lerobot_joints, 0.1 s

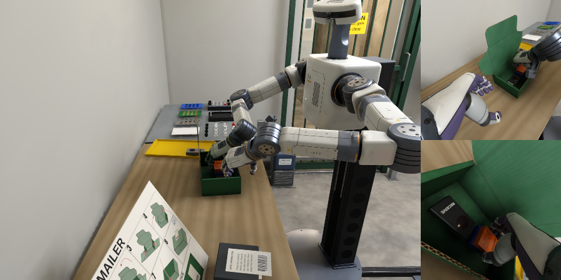R joints 65 8 -90 92 26 -101 76, 531 9 892, -1 -34 -94, 100 -3 0, 46, tips 15 13 125, 21 74 126, 4 74 125, -12 69 122, -27 71 109. L joints 66 79 -70 107 112 -52 -4, 486 291 1033, -20 -37 -91, -87 49 -1, 54, tips 15 -12 124, 21 -82 126, 4 -82 126, -13 -82 121, -28 -84 109. Torso joints 744. Base. Camera 660 1113 1528, -8 -91 -42, -99 10 -3
{"right_j1.pos": 65.2, "right_j2.pos": 7.9, "right_j3.pos": -89.7, "right_j4.pos": 91.8, "right_j5.pos": 26.2, "right_j6.pos": -101.5, "right_j7.pos": 75.7, "right_grip.pos": 48, "right_thumb_x.pos": 15.2, "right_thumb_y.pos": 13.1, "right_thumb_z.pos": 124.7, "right_index_x.pos": 20.8, "right_index_y.pos": 74.1, "right_index_z.pos": 125.6, "right_middle_x.pos": 3.9, "right_middle_y.pos": 74.1, "right_middle_z.pos": 125.4, "right_ring_x.pos": -12.4, "right_ring_y.pos": 68.8, "right_ring_z.pos": 121.6, "right_little_x.pos": -27.2, "right_little_y.pos": 70.6, "right_little_z.pos": 109.2, "left_j1.pos": 66.0, "left_j2.pos": 79.1, "left_j3.pos": -70.0, "left_j4.pos": 107.3, "left_j5.pos": 111.8, "left_j6.pos": -51.7, "left_j7.pos": -3.7, "left_grip.pos": 57, "left_thumb_x.pos": 14.9, "left_thumb_y.pos": -12.2, "left_thumb_z.pos": 124.4, "left_index_x.pos": 21.1, "left_index_y.pos": -81.6, "left_index_z.pos": 125.8, "left_middle_x.pos": 4.0, "left_middle_y.pos": -81.5, "left_middle_z.pos": 125.6, "left_ring_x.pos": -12.7, "left_ring_y.pos": -81.8, "left_ring_z.pos": 121.4, "left_little_x.pos": -27.6, "left_little_y.pos": -84.0, "left_little_z.pos": 109.5, "t1.pos": 743.5, "forward.pos": 0.0, "left.pos": 0.0, "turn_left.pos": 0.0}

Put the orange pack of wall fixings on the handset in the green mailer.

{"right_j1.pos": 65.6, "right_j2.pos": 8.0, "right_j3.pos": -89.4, "right_j4.pos": 92.2, "right_j5.pos": 26.6, "right_j6.pos": -101.9, "right_j7.pos": 75.6, "right_grip.pos": 54, "right_thumb_x.pos": 14.7, "right_thumb_y.pos": 9.0, "right_thumb_z.pos": 124.7, "right_index_x.pos": 21.3, "right_index_y.pos": 78.7, "right_index_z.pos": 125.6, "right_middle_x.pos": 3.9, "right_middle_y.pos": 79.2, "right_middle_z.pos": 125.3, "right_ring_x.pos": -12.4, "right_ring_y.pos": 74.3, "right_ring_z.pos": 121.6, "right_little_x.pos": -27.2, "right_little_y.pos": 76.1, "right_little_z.pos": 109.2, "left_j1.pos": 66.0, "left_j2.pos": 79.1, "left_j3.pos": -70.0, "left_j4.pos": 107.3, "left_j5.pos": 111.8, "left_j6.pos": -51.7, "left_j7.pos": -3.8, "left_grip.pos": 57, "left_thumb_x.pos": 15.0, "left_thumb_y.pos": -11.8, "left_thumb_z.pos": 124.7, "left_index_x.pos": 21.0, "left_index_y.pos": -81.9, "left_index_z.pos": 125.7, "left_middle_x.pos": 4.0, "left_middle_y.pos": -81.7, "left_middle_z.pos": 125.7, "left_ring_x.pos": -12.7, "left_ring_y.pos": -82.0, "left_ring_z.pos": 121.4, "left_little_x.pos": -27.7, "left_little_y.pos": -83.2, "left_little_z.pos": 109.2, "t1.pos": 743.7, "forward.pos": -0.2, "left.pos": 0.0, "turn_left.pos": 0.0}
